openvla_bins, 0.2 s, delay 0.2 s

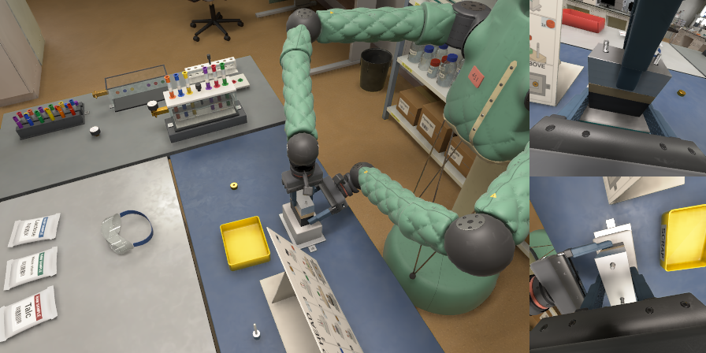R 114 70 1177, 6 68 73, -94 28 -18, 43. L 131 105 1222, -86 51 9, -33 -67 66, 87. Camera 1863, -6 -68 -73

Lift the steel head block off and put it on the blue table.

127 120 119 128 128 128 74 128 129 128 128 128 128 181
